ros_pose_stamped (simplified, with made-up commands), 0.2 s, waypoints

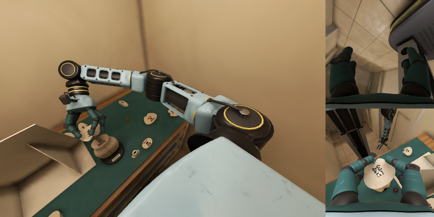R 427 5 1121, -68 39 -62, 50 87 0, 22, tips 19 -20 130, 19 18 130, -19 43 131, -19 -42 131. L -78 289 505, -42 -12 -90, 62 -76 -19, 112, tips 19 66 131, 19 -66 131, -19 -66 131, -19 66 131. Base. Head -46 50. Camera 106 -54 1478, 44 -46 -77, -72 -70 0
right_pose: {position: {x: 0.4274, y: 0.0046, z: 1.1205}, orientation: {x: -0.233, y: -0.868, z: -0.113, w: 0.424}}
right_gripper: {position: 0.0221}
right_thumb: {thumb_x: 0.0185, thumb_y: -0.0200, thumb_z: 0.1299}
right_index: {index_x: 0.0186, index_y: 0.0183, index_z: 0.1295}
right_middle: {middle_x: -0.0186, middle_y: 0.0425, middle_z: 0.1313}
right_ring: {ring_x: -0.0186, ring_y: -0.0423, ring_z: 0.1311}
left_pose: {position: {x: -0.0785, y: 0.2893, z: 0.5048}, orientation: {x: -0.911, y: -0.347, z: 0.224, w: 0.017}}
left_gripper: {position: 0.1117}
left_thumb: {thumb_x: 0.0186, thumb_y: 0.0661, thumb_z: 0.1311}
left_index: {index_x: 0.0186, index_y: -0.0661, index_z: 0.1310}
left_middle: {middle_x: -0.0186, middle_y: -0.0661, middle_z: 0.1310}
left_ring: {ring_x: -0.0186, ring_y: 0.0661, ring_z: 0.1310}
base: {forward: 0.0000, left: 0.0000, turn_left: 0.000}
head: {pan: -0.797, tilt: 0.880}

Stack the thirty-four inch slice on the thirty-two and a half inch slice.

right_pose: {position: {x: 0.4274, y: 0.0046, z: 1.0905}, orientation: {x: -0.233, y: -0.869, z: -0.115, w: 0.421}}
right_gripper: {position: 0.0219}
right_thumb: {thumb_x: 0.0185, thumb_y: -0.0198, thumb_z: 0.1298}
right_index: {index_x: 0.0186, index_y: 0.0182, index_z: 0.1296}
right_middle: {middle_x: -0.0186, middle_y: 0.0320, middle_z: 0.1311}
right_ring: {ring_x: -0.0186, ring_y: -0.0319, ring_z: 0.1310}
left_pose: {position: {x: -0.0789, y: 0.2888, z: 0.5056}, orientation: {x: -0.911, y: -0.347, z: 0.222, w: 0.018}}
base: {forward: -0.0001, left: 0.0001, turn_left: 0.000}
head: {pan: -0.794, tilt: 0.880}
